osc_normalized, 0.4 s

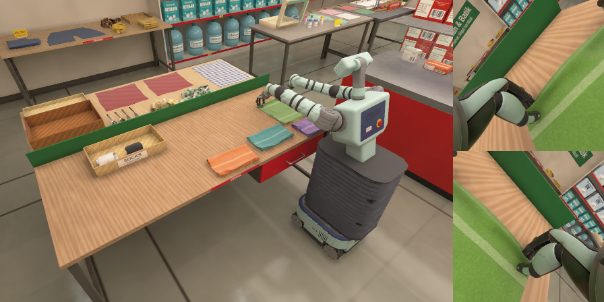R 759 -112 765, 0 0 -100, 100 1 0, 16, tips 12 25 105, 18 53 105, 3 52 105. L 758 111 765, 0 0 -100, -100 0 0, 12, tips 13 -26 105, 17 -51 106, 3 -51 105. Base. Camera -550 1367 1814, 62 -45 -64, -58 -81 0

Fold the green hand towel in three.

[-0.023, 0.000, 0.006, 0.000, 0.000, 0.000, 1.00, 0.003, 0.021, 0.006, 0.000, -0.032, 0.001, 0.000, -0.021, 0.000, -0.030, -0.001, 0.000, 0.000, 0.000, 0.000, 1.00, -0.002, -0.032, 0.000, 0.000, 0.044, -0.004, 0.000, 0.032, 0.001, 0.000, 0.000, 0.000]
